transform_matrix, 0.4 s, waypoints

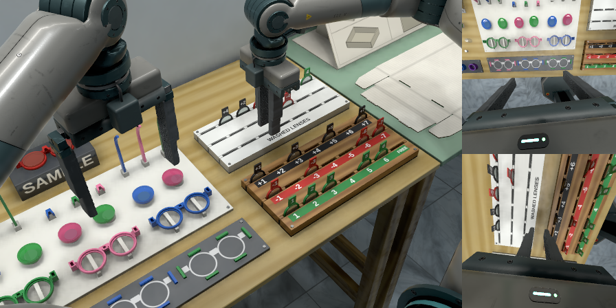R 610 -121 78, 0 0 -100, -99 11 0, 26. L 511 247 263, 0 0 -100, 0 -100 0, 128. Base. Camera 49 437 771, 56 -45 -70, -66 -75 -5
right matrix: -0.113 -0.994 -0.003 0.610 -0.994 0.113 -0.004 -0.121 0.004 0.003 -1.000 0.078; gripper: 0.026
left matrix: 1.000 0.000 -0.002 0.511 0.000 -1.000 0.000 0.247 -0.002 0.000 -1.000 0.263; gripper: 0.128
base: 0.000 0.000 0.000

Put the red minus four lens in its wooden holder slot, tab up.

right matrix: -0.113 -0.994 0.000 0.676 -0.994 0.113 -0.007 -0.241 0.007 -0.001 -1.000 0.077
